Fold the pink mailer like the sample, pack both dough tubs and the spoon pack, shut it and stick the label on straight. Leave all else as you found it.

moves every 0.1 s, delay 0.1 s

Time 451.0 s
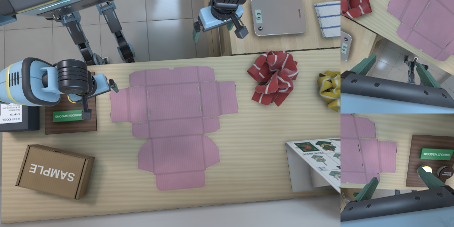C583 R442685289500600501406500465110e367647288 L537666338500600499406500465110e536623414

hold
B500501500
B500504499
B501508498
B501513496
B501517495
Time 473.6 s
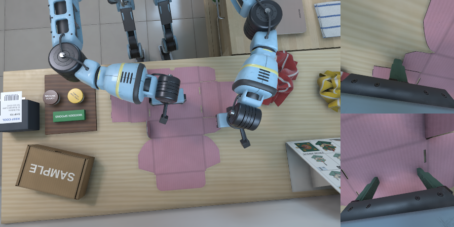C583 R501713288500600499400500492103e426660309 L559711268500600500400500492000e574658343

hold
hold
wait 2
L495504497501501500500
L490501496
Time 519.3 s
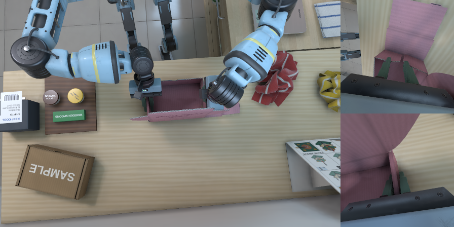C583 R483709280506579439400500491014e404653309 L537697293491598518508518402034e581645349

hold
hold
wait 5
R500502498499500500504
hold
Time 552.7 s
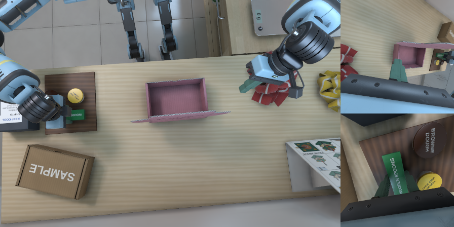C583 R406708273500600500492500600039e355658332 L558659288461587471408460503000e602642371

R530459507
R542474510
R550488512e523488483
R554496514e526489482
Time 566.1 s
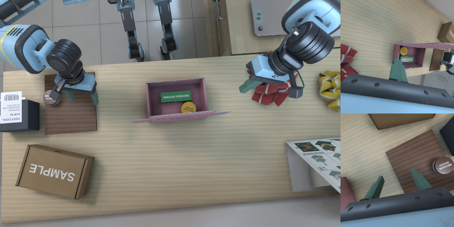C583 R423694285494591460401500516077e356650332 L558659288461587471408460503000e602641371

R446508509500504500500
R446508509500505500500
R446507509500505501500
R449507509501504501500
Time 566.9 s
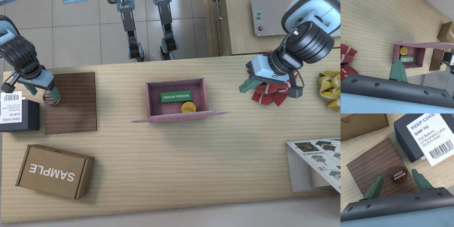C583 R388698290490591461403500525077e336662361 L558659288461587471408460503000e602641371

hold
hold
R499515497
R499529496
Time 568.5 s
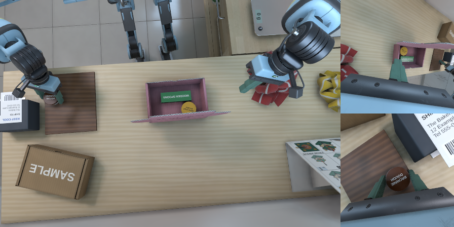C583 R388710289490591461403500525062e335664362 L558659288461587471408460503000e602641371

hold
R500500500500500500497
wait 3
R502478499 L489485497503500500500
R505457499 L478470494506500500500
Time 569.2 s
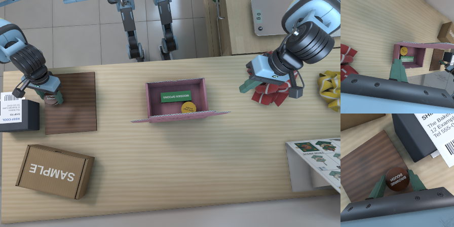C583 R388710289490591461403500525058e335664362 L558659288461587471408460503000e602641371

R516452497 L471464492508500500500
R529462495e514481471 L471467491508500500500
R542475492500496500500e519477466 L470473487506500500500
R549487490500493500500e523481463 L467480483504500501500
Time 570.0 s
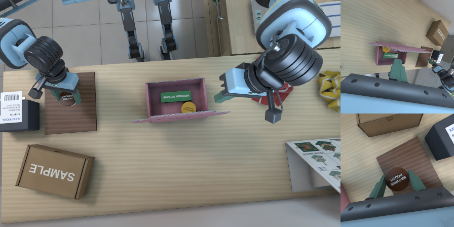C583 R417689285493591460401500516058e351651338 L533639276460590484409459497000e569627350

R549497492499495499500 L478502483499500500500
R550498491500495499500 L491501493
R552497491500494500500e539489474
R554497491500493500500e542489476
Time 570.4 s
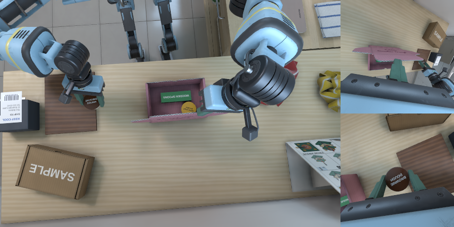C583 R441688281497592460400500508058e371645322 L523640269460590484409459498000e554627345

R554497492499494500500e543490479
R553498494499494500500
R553499497500495500500
R553499499500497499500
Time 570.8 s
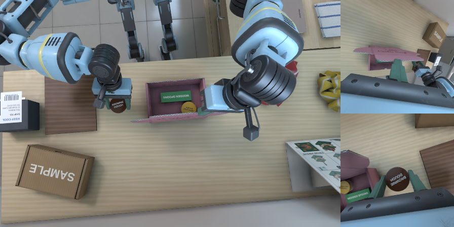C583 R461687279500591459400499500058e386642316 L523641269460590484409459498000e554628345

R553500501500497499500
R553500503500496500500
R552502503499496500500
R550507502499496500500
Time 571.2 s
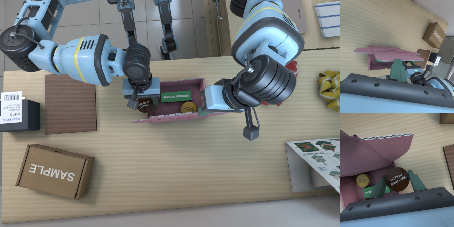C583 R487687280502592460400500494058e412642311 L523640269460590484409459498000e554627345

R535521498
R517536494e516517496
R505543492500500499500e504518496 L499500499
R500541492
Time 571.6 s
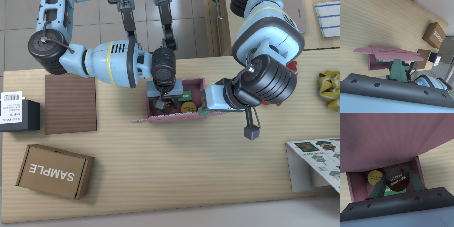C583 R500698279503591460400499491058e421648310 L524640269460590484409459498000e554627345

R499533495
R500523498500500500516
R500512499
R500504500
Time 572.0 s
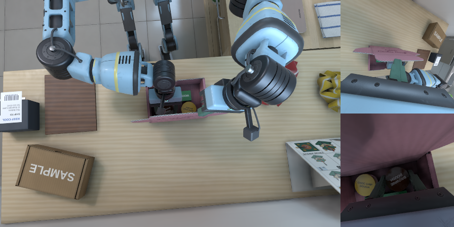C583 R500710277503591460400500491065e421653309 L524640269460590484409459498000e554627345

hold
hold
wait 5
R500502506496499499500 L500503500
R499504512493499499500 L500507500
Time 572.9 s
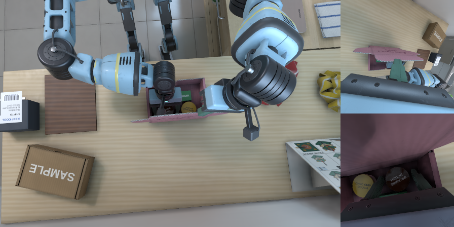C583 R500712277504591459400500491074e421653309 L523640269460590484409459498000e554628345

R499507511495500500500 L501509500
R500509506 L501509500
R500510504501500500500 L500508503
L500509507
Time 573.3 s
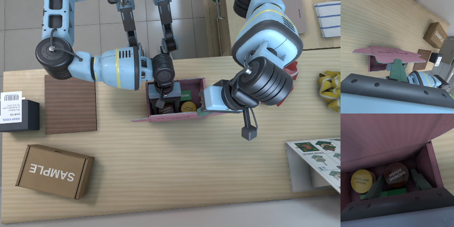C583 R500712280505588452400500491074e420653309 L523643269460590483409459498000e560629346

L500510512
L500511516e529502511
L500514517498500499500
L500519517495500499500
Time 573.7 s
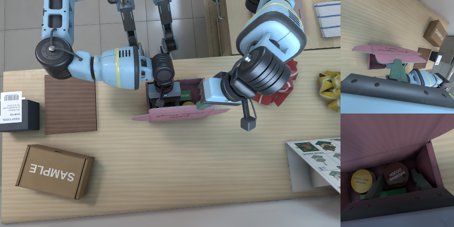C583 R500712280505587451400500490074e420653309 L523644274459590483409458498000e568629349

L500524517493500498500
L500529515493500498500
L500531512491500498500
L500527511490500499500
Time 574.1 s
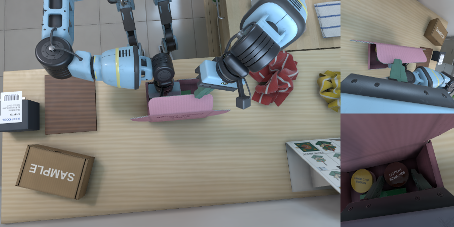C583 R500712280505587451400500490074e420653309 L522650282460588473409459502000e583632356

L500524509490500499500
L501523504490500499500
L501521500491500499500
L501519497492500499500e510506507
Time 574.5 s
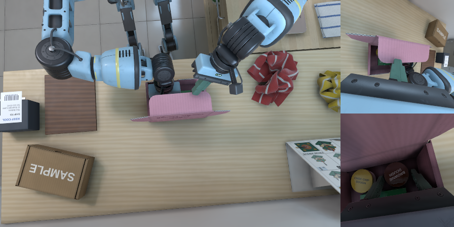C583 R500712280505587451400500490074e420653309 L522660286462583460408462508000e593637362

L501517494493500499500
L501513494495500499500
L501496499503500500500
L501477504510500500500
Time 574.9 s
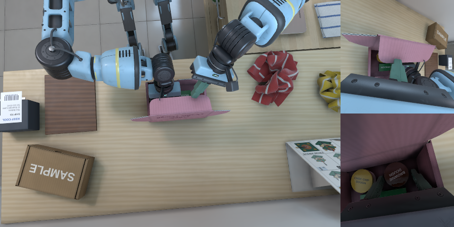C583 R500712280505587451400500490074e420653309 L522666285463579452408464512000e596640364

L501463501514500500500
L500461495514500500500
L499475495508500501500
hold
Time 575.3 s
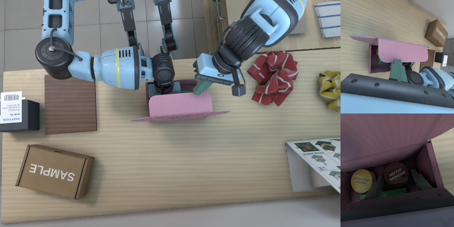C583 R500712280505587452400500490074e420653309 L522651285461586468408461505000e587632359

L501500499500500500500
hold
hold
hold
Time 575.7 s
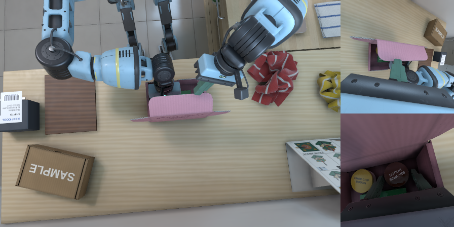C583 R500712280505587452400500490074e420653309 L522651284461587468408461505000e586632359

R500489507 L508497499507492503510
R500467511 L515494498513483505511
R500449509 L519492499516480506500
R498450509501501500496 L519493499516480507506e497493502
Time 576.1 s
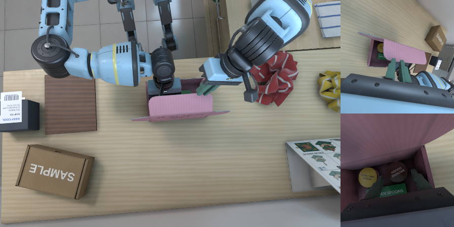C583 R499703283505588453400500490074e420649309 L526649284461588473411456485011e586632359

R492459506504506497500 L520494498515480507500
R486470502508511493492 L521496496515480507504
R481479500511515491500 L519500495516481507500
R479485499512518489495 L517503494516481506503
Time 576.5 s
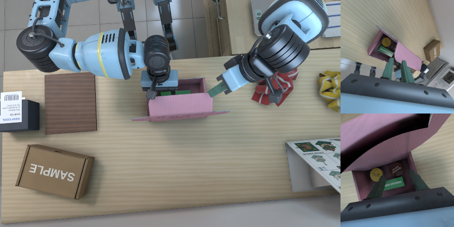C583 R495687285506591460400507501065e416641311 L535647283458588481426454450021e585630359

R478487499513519489500 L514505494516480506500
R477487499513519489495 L513507494515480507500
R478487499513519489500 L513509493515481507500
R478488499514519488494 L514511492516481507505
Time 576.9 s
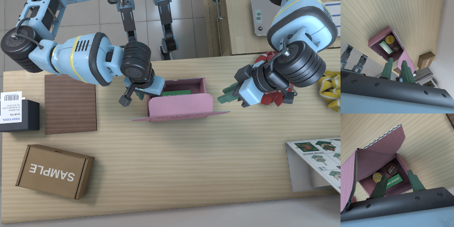C583 R485680284513597478409521536055e403642312 L542649281451587489453463420024e583632356

R480489499514519488500 L514513490516480506500
R482489498513519489496 L514513490515480506500
R485489497513519489500 L515513491515480507500
R487490495513519489497e483503504 L516513491515481507505
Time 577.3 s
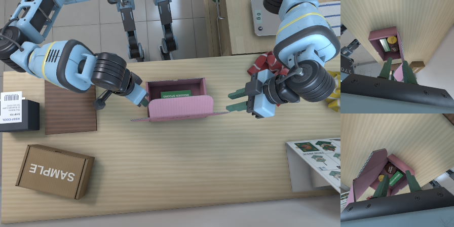C583 R477675284524597491424524561045e395644312 L547654277446584493479478405029e581635353

R488489492513519489500 L515513491515481506500
R487486489513519488497 L513511492515482506500
R488484486513519488500 L508507495509488504500
R492484483513518489500 L502503498
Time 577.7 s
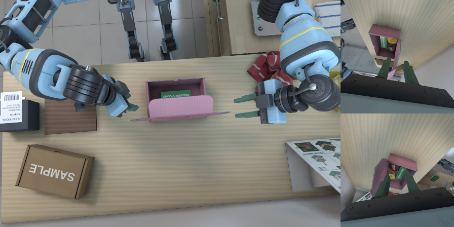C583 R471669279541591502453519586039e387647314 L554659274439579494508499400034e578640349

R495484480513518489500 L501500500500500500500
R498485479513519488495
R499486479512519488500
R499488481512518490500
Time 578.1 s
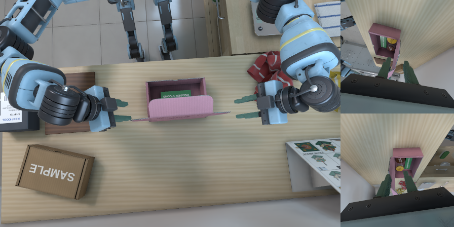C583 R470662270556582506481506598034e387648314 L554659274439579494509500400034e578640349

R500492489507511494500
L500500500
R500500500
R499501500500500500500
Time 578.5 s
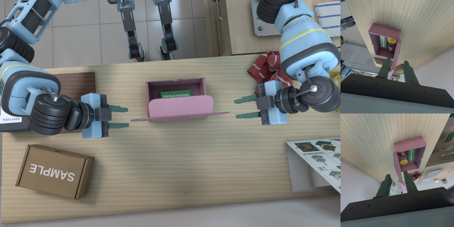C583 R470660267561579506491500600034e387648314 L554659274439579494508499400034e578640349

hold
R500500500
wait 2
R509512499503500500496 L491511495503500500497
R516523499505501500480 L482522492505500500480
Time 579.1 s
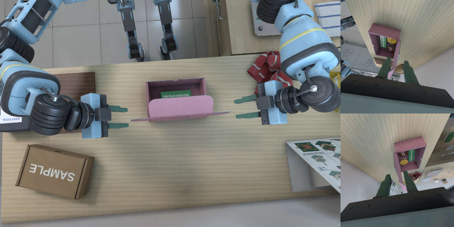C583 R470660267561579506491500600034e388649313 L554659274439579494509500400032e576641348

R517525498504501500500 L480525492504501500500
R513517500502500500483 L486518496502500500483
R508509502 L492509500
L497504501
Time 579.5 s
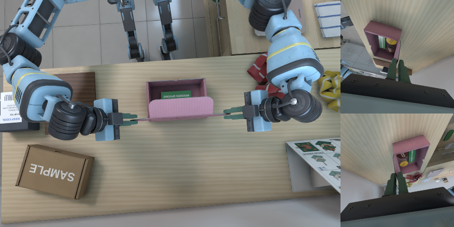C583 R476669266561579509492494600003e390652312 L547668271439579499508505400003e574644345

hold
R503503500500501500500 L497504499501499500500
R503502503500508500500e490496504 L497502501501493500500
R504500505500515501500 L497500503500485499500e533492521
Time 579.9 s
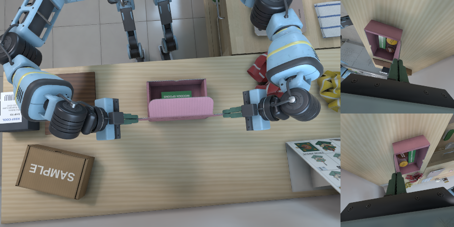C583 R476669267561579509493494600002e390653312 L547668271439579498509505401002e575644346

R504499507500519501500 L496499506500480499500
R504498508500523501500 L495497508500477498500
R505497509499526501500 L494496508500475498500
R505497510499527501500 L493497509500473499500
